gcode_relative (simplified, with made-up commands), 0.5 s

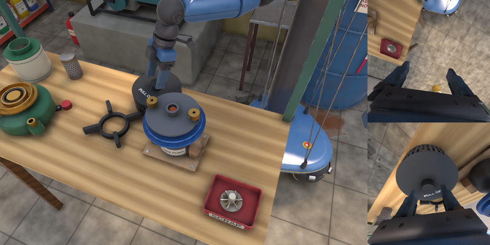R 358 -565 108, 21 -26 -94, 78 63 0, 59. L 637 -38 327, 0 0 -100, 0 100 0, 94. Base. Camera 973 -350 716, -59 -13 -80, -15 99 -4

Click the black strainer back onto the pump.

T1 G91 G1 X0.3 Y-1.1 Z-17.3 A0.0 B0.0 C-0.2 S58.7
